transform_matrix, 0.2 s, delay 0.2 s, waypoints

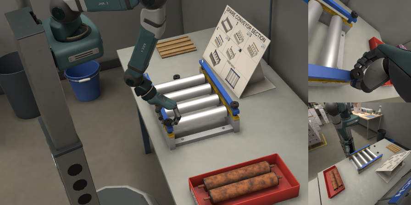R 297 -225 134, -4 -4 -100, 75 -66 0, 26, tips 12 25 124, 23 66 125, 5 67 124. Base. Camera -208 -1425 1220, 28 75 -60, 89 -44 -12
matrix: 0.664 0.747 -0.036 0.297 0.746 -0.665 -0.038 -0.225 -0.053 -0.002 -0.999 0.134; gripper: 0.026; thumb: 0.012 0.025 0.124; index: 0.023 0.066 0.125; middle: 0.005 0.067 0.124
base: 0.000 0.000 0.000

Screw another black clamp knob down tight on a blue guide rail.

matrix: 0.826 0.555 0.097 0.298 0.552 -0.831 0.059 -0.228 0.113 0.005 -0.994 0.134; gripper: 0.011; thumb: 0.021 0.063 0.108; index: 0.021 0.050 0.119; middle: 0.005 0.051 0.118
base: 0.000 0.000 -0.001
